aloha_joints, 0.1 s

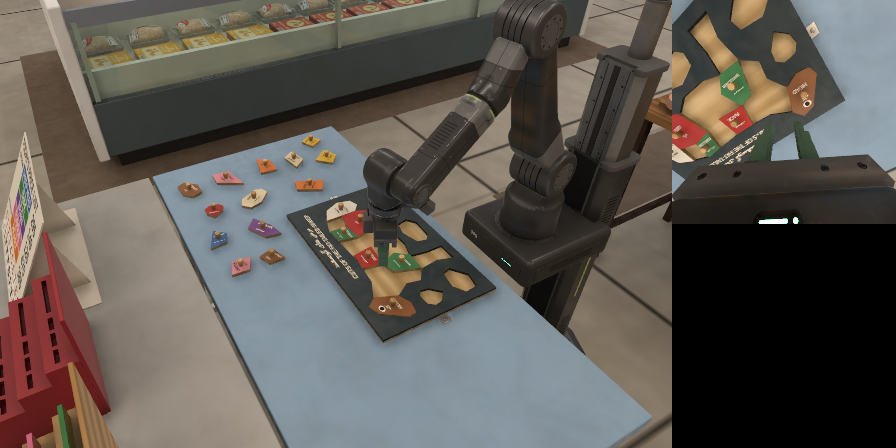R joints -10 33 90 0 57 40, 528 15 135, -1 -1 -100, 50 87 -1, 28. Torso joints 430. Base. Camera 1023 734 945, -36 -68 -64, -88 47 -1
[-0.170, 0.574, 1.578, -0.003, 0.998, 0.694, 0.26, 0.430, 0.000, 0.000, 0.000]

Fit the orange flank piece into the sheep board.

[-0.169, 0.575, 1.578, -0.002, 0.998, 0.693, 0.26, 0.430, 0.002, -0.044, 0.002]
